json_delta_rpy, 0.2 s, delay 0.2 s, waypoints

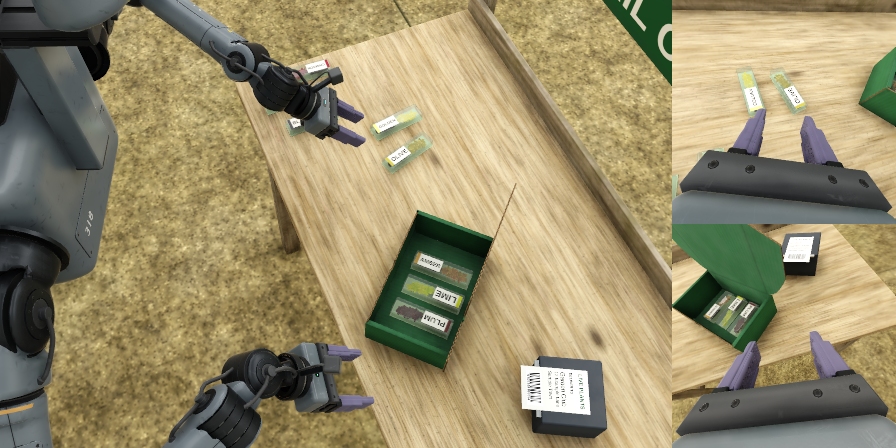R 464 -216 161, 72 18 -67, 24 -97 0, 70. L 470 332 95, 74 4 -67, 4 -100 -1, 50. Base. Camera 454 -551 1289, -2 48 -88, 100 0 -2

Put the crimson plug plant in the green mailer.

{"right": {"position": {"x": 0.3, "y": -0.3, "z": 0.2}, "rotation": {"roll": -0.6, "pitch": -0.1, "yaw": 0.2}}, "left": {"position": {"x": -50.3, "y": 89.8, "z": -10.0}, "rotation": {"roll": 0.1, "pitch": -1.1, "yaw": 4.5}}, "base": {"forward": -0.2, "left": 0.2, "turn_left": 0.0}}
